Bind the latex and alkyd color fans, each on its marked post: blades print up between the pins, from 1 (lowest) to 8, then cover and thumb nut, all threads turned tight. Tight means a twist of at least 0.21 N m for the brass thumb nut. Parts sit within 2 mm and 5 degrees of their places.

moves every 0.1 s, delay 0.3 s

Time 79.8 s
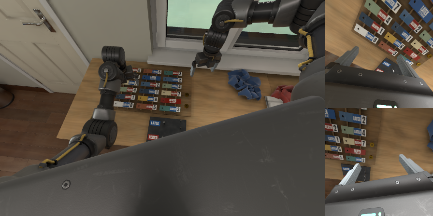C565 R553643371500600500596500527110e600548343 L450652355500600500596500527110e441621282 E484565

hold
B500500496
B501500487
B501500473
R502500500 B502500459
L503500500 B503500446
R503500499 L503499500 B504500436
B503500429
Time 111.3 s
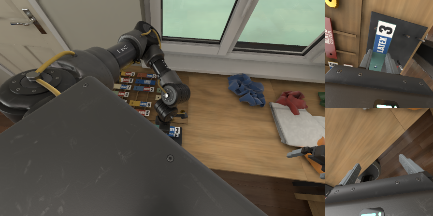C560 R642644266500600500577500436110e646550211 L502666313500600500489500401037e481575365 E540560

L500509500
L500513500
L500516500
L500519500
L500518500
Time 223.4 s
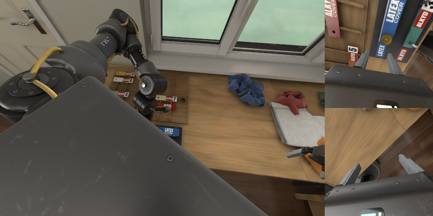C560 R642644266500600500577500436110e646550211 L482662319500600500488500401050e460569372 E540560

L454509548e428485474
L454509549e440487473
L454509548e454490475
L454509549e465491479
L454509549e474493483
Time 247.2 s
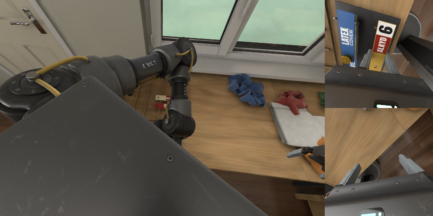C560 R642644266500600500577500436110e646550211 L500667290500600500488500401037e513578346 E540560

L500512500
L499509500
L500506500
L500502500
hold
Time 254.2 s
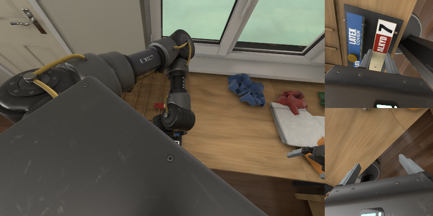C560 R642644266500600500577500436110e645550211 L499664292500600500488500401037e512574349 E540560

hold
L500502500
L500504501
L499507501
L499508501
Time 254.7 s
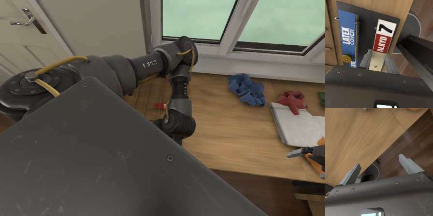C560 R642644266500600500577500436110e646550211 L499665290500600500488500401037e514576346 E540560

L500513500
L500516500
L500513500
L500507500
L500504499500500499500
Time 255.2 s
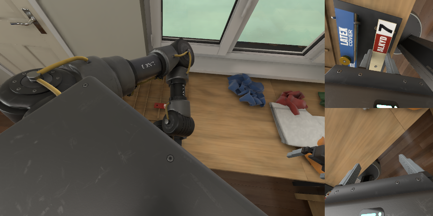C560 R642644266500600500577500436110e646550211 L499669290500600500488500401037e511580347 E540560

hold
hold
L501500500500500500513
hold
hold
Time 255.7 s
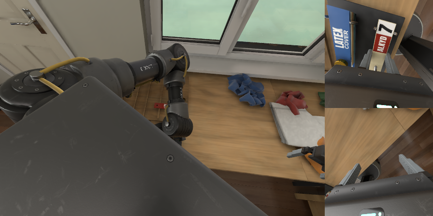C560 R642644266500600500577500436110e646550211 L499673290500600500488500401037e508584347 E540560

hold
L499499500
L499492500
L499484502
L498474509
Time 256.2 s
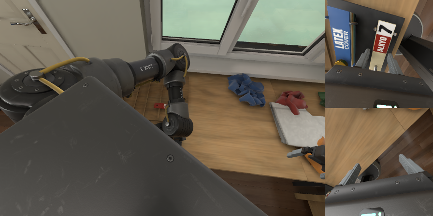C560 R642644266500600500577500436110e646550211 L499673290500600500488500401050e508584347 E540560

L495470519
L487479532
L479492542
L473500547
L472501548
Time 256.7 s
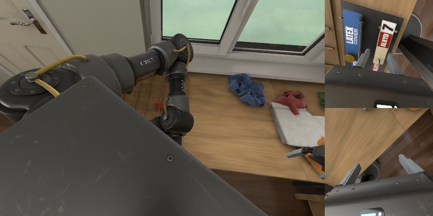C560 R642644266500600500577500436110e645550211 L498664294500600500488500401050e509574351 E540560

L470501549
L468502551e390491518
L465504555
L462505558
L462506559
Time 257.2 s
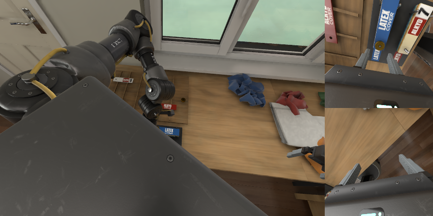C560 R642644266500600500577500436110e646550211 L487662314500600500488500401050e469568370 E540560

L463507558
L464508558
L464508558e459489484
L463508559e470490487
L464507558e480495490
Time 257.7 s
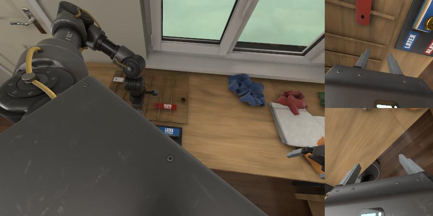C560 R643644266500600500577500436110e646550211 L468665346500600500489500401050e421561368 E540560

L463507558e486496493
L463508558
L463508558
L465507557
L467507554
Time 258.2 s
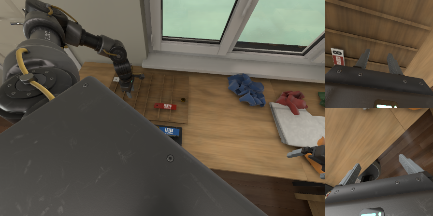C560 R642644266500600500577500436110e646550211 L449669376500600499488499401050e406557361 E540560

L470506549
L478505536
L487503522
L494501510
hold
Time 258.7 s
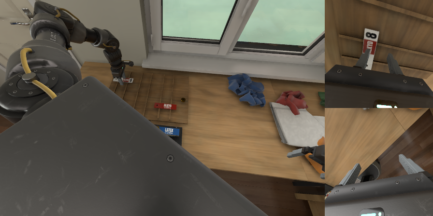C560 R642644266500600500577500436110e646550211 L431672404501600499488499401050e411560363 E540560

L501500500
hold
hold
hold
L500508499
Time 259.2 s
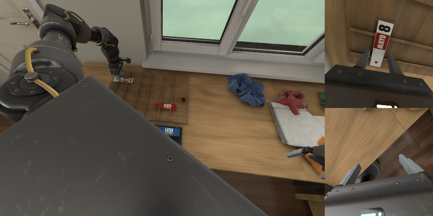C560 R642644266500600500577500436110e646550211 L427673410500600500488500401050e414562365 E540560

L500515499
L500514500
L500507501
hold
L500500499
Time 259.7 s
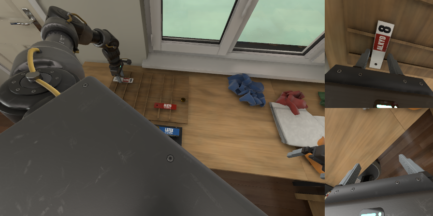C560 R642644266500600500577500436110e646550211 L427676410500600500488500401050e415564365 E540560

L500500499500500500478
hold
hold
hold
hold
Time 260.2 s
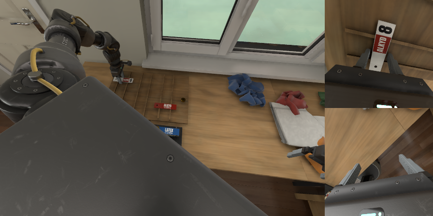C560 R642644266500600500577500436110e646550211 L427678410500600500488500401050e416566365 E540560

hold
L500492500
L501483499
L505469492
L511461481
L522466464
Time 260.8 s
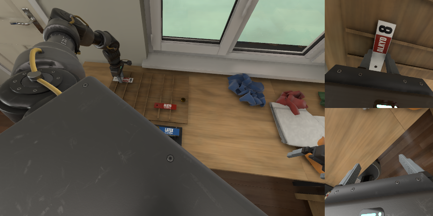C560 R642644266500600500577500436110e646550211 L427676410500600500488500401037e416565365 E540560

L531480450
L536492443
L537498441
L538500440
L538500439e511503506
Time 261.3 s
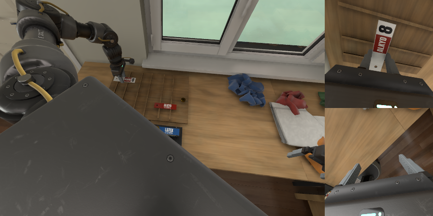C560 R642644266500600500577500436110e646550211 L437662395500600501488501401037e404556360 E540560

L538500439e519502511
L538500440
L538500441
L538500440
L537501440
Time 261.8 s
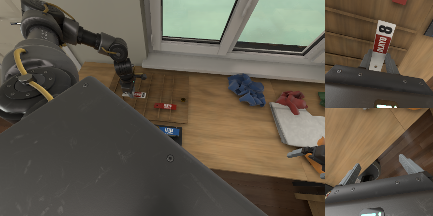C560 R642644266500600500577500436110e646549211 L456662364500600501488501401037e405556361 E540560

L537500440
L537500441e585519514
L537500441
L535500445
L532500448
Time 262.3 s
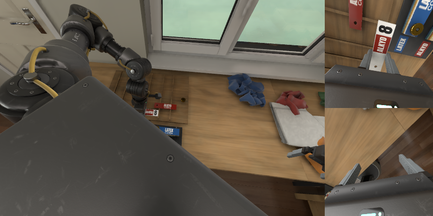C560 R642644266500600500577500436110e646550211 L474662337500600500488500401037e430564370 E540560

L530500451e604506473
L527500453e598501464
L524499454e591497455
L520501455e578498450
L513506468
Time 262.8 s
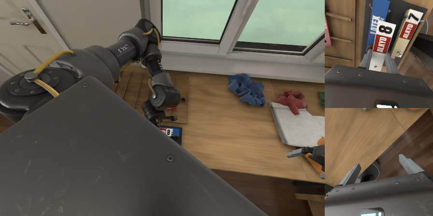C560 R642644266500600500577500436110e646550211 L492662306500600500488500401037e482573366 E540560

L505509482
L500508493
hold
hold
hold
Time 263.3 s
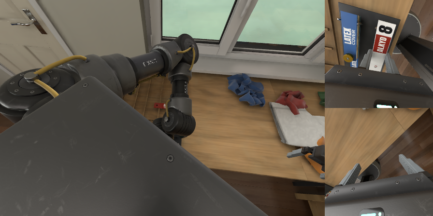C560 R642644266500600500577500436110e645550211 L499665290500600500488500401037e514575347 E540560

hold
hold
L500502501
L500504500
L500506500
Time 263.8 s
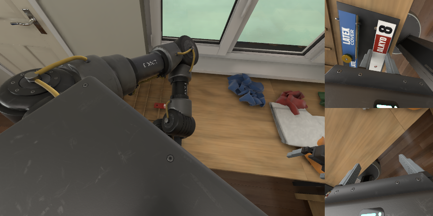C560 R642644266500600500577500436110e646550211 L499665290500600500488500401037e514576346 E540560

L500508500
L500511500
L500513500
L499511500
L500507500
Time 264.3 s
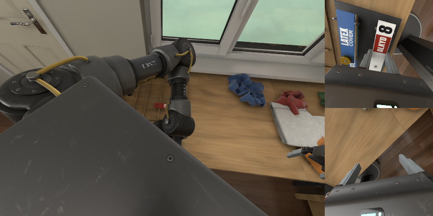C560 R642644266500600500577500436110e646550211 L499668290500600500488500401037e512578347 E540560

hold
hold
hold
L500500500500500500513
hold
hold
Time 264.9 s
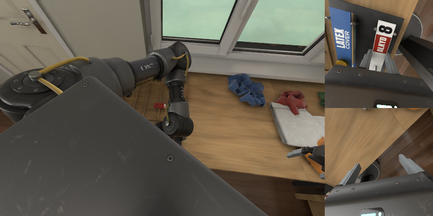C560 R642644266500600500577500436110e646550211 L500672290500600500488500401037e509582347 E540560

hold
L499496500
L499490500
L500482507
L501475519
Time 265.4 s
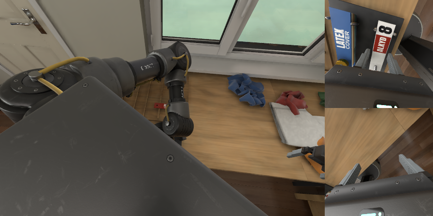C560 R642644266500600500577500436110e646550211 L500672290500600500488500401050e509582347 E540560

L501477532
L500486543
L500495549
L501499551e439479534
L501501553
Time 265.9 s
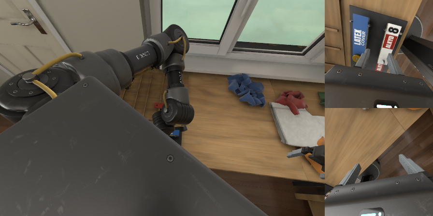C560 R642644266500600500577500436110e645550211 L500662299500600500488500401050e506572354 E540560

L502504557
L502509560
L502515562e449502509
L501519559e460509504
L500521554
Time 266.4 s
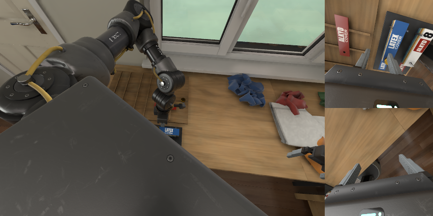C560 R642644266500600500577500436110e646550211 L500663327500600500488500401050e475562371 E540560

L501518541
L501513527
L501507514
L500503506
hold
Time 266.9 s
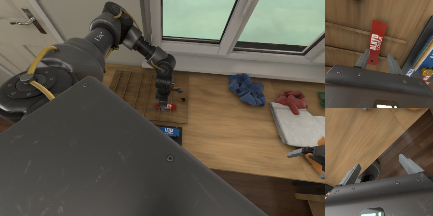C560 R642644266500600500577500436110e646550211 L501671352500600499488499401050e457564372 E540560

hold
hold
hold
L500508499
L500516499
L500515499
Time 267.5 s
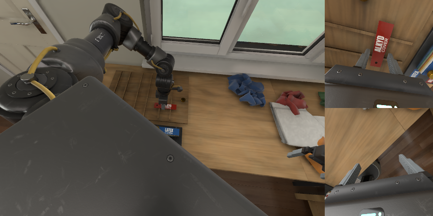C560 R642644266500600500577500436110e646550211 L501673356500600500488500401050e457565373 E540560

L500507500
hold
L500500500
L500500500500500500478
hold
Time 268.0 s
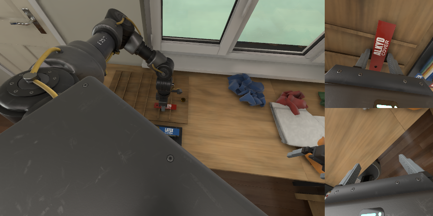C560 R642644266500600500577500436110e646550211 L501678356500600500488500401050e457568372 E540560

hold
hold
hold
hold
hold
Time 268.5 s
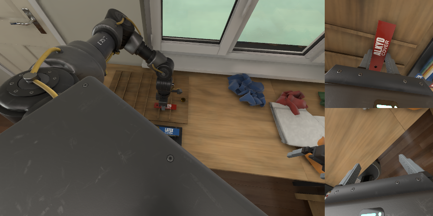C560 R642644266500600500577500436110e646550211 L501678356500600500488500401037e458568372 E540560

hold
R500497500e500497500 L500497500e501496500
R500491500e500490500 L500491500e501489500
R500483500e500483500 L500483500e501482500
R499479499e500479500 L499479500e500479500
R499481499e500481500 L499481500e500481500
R500489500 L500489500
hold
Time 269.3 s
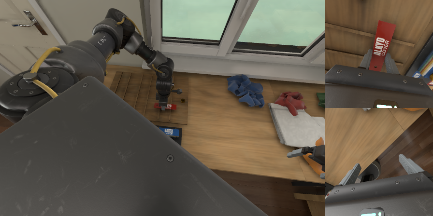C560 R642644266500600500577500436110e646550211 L501679356500600500488500401037e458568372 E540560

hold
hold
hold
L499498499
L500494498
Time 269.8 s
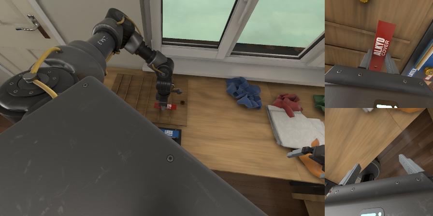C560 R642644266500600500577500436110e646549211 L501678356500600500488500401037e458568372 E540560

L500489495
L500484482
L499482467
L498487451
L498492442e526508495
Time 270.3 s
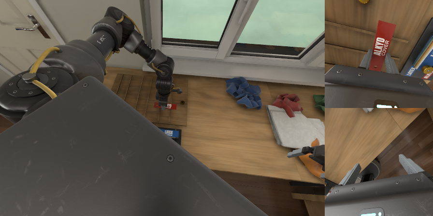C560 R642643266500600500577500436110e646549211 L501676355500600500488500401037e457567372 E540560

L498497438e536513492
L499499439e543517488
L499501443e546520484
L499500447e547520481
L498500450500499500500e550519476
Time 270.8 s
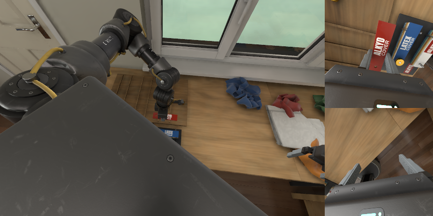C560 R642644266500600500577500436110e646550211 L501671331500600500488500401037e467569371 E540560

L498500451e553519471
L499502453e552520466
L499504457e548520463
L499506470
L499508484
